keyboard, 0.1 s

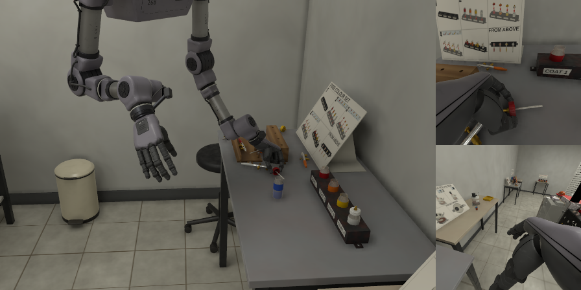R -114 509 996, 47 88 1, 2 0 -100, 96, tips 15 -12 123, 26 105 124, 5 106 125, -16 106 122, -40 102 103. L 244 806 1524, 17 89 -43, -81 -12 -57, 14, tips 14 -25 124, 22 -65 126, 5 -43 67, -11 -41 59, -27 -38 54. Base. Camera 826, 1 42 91, 100 -1 0

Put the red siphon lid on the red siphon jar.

L> r10 x14 middle 0 0 -2 little 0 0 -1
